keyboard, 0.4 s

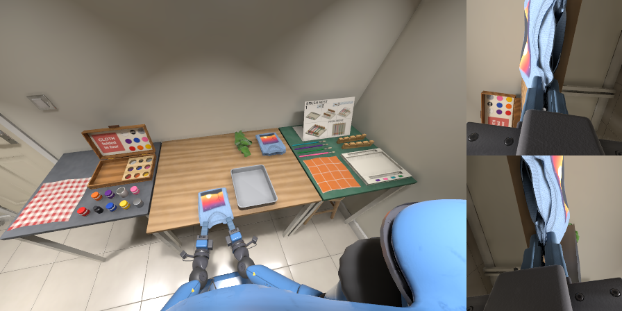R -22 837 301, -34 17 92, -6 -98 16, 8. L -142 836 279, -1 17 99, 0 99 -17, 9. Base. Camera 845, 0 74 68, 100 0 0

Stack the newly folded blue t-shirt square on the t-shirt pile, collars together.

R> d1 r5 s1 x3 L> a1 r5 k1 x3
